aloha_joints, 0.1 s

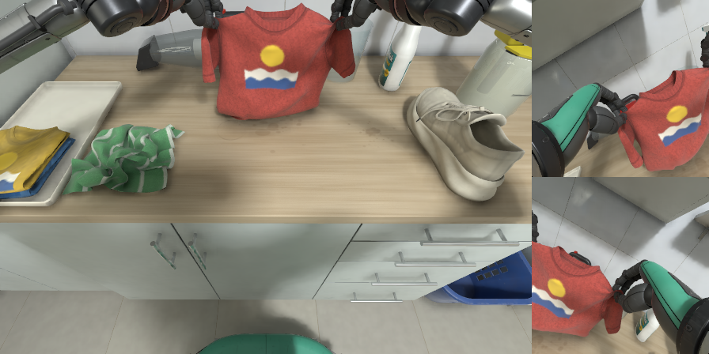R joints 83 56 -67 114 35 -51 65, 615 -130 1105, 52 25 -82, 83 8 55, 0, tips 15 42 122, 24 55 124, 6 54 124, -10 43 56, -22 42 51. L joints 79 49 -63 114 31 -58 65, 612 92 1105, 52 -25 -82, -83 7 -55, 0, tips 17 -45 122, 24 -57 125, 6 -54 124, -10 -43 56, -22 -42 51. Torso joints 248. Base. Head 0 46. Camera 131 0 1293, 60 0 -80, 0 -100 0
[1.371, 0.857, -1.093, 1.987, 0.534, -1.004, 1.136, 0.00, 0.017, -0.045, 0.122, 0.024, -0.057, 0.125, 0.006, -0.054, 0.124, -0.010, -0.043, 0.056, -0.022, -0.042, 0.051, 1.444, 0.985, -1.176, 1.992, 0.606, -0.893, 1.132, 0.00, 0.015, 0.042, 0.122, 0.024, 0.055, 0.124, 0.006, 0.054, 0.124, -0.010, 0.043, 0.056, -0.022, 0.042, 0.051, 0.248, 0.000, 0.000, 0.000, 0.001, 0.801]

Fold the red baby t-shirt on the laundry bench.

[1.366, 0.864, -1.086, 2.002, 0.520, -0.996, 1.145, 0.01, 0.017, -0.057, 0.117, 0.022, -0.048, 0.122, 0.005, -0.047, 0.120, -0.010, -0.043, 0.056, -0.021, -0.041, 0.051, 1.438, 0.997, -1.169, 2.007, 0.587, -0.882, 1.136, 0.00, 0.017, 0.055, 0.116, 0.022, 0.047, 0.121, 0.006, 0.048, 0.121, -0.010, 0.044, 0.056, -0.022, 0.042, 0.050, 0.248, 0.000, 0.000, 0.000, 0.002, 0.801]
